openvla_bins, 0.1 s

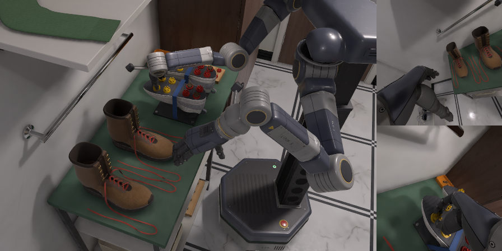R -139 -172 1431, -2 65 76, -8 -76 65, 13, tips 8 33 123, 24 58 125, 8 64 125, -10 43 56, -22 42 51. L 31 79 902, -1 65 76, 100 3 -1, 96, tips 15 12 123, 21 -106 124, 4 -106 125, -13 -107 122, -28 -104 102. Base. Camera 1144, 1 -65 -76

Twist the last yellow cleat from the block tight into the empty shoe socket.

128 128 128 128 143 145 0 129 128 128 128 128 128 128 128 128 128 128 128 128 128 128 128 128 128 128 128 128 255 128 128 128 128 128 128 128 128 128 128 128 128 128 128 128 128 128 128
